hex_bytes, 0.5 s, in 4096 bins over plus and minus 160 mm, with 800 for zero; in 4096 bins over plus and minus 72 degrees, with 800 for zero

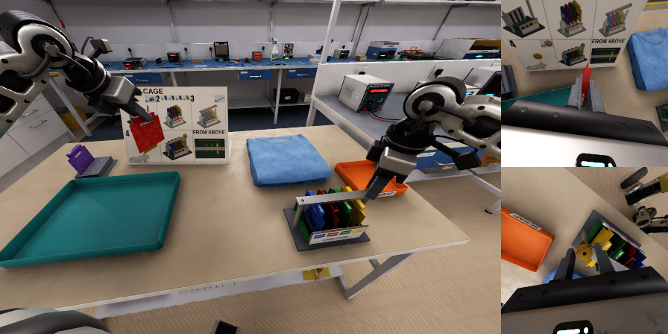R 297 299 276, 1 100 0, -59 0 -81, 37. L -290 187 435, 15 81 56, 96 1 -27, 11. Base. Head 16 40. Camera 442, 0 64 76, 100 0 0

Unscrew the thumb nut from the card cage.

7FB7FC8058017FF7FAFFF800800800800800800FF9800800800800800
